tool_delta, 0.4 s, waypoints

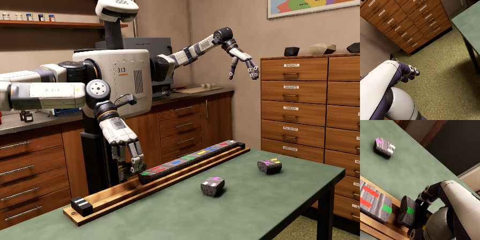R -160 281 754, 0 100 0, 68 0 -74, 41, tips 15 19 124, 24 75 125, 6 76 125, -10 43 56, -22 41 51. L 283 100 1343, 0 100 0, -78 0 63, 96, tips 15 12 123, 21 -106 124, 4 -106 125, -13 -107 122, -28 -104 102. Base. Camera 366, -1 21 98, 100 6 0

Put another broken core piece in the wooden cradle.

R501499510500500500485t504536488i498481496m499482494r500500500l501499500 L500500500 B500500500
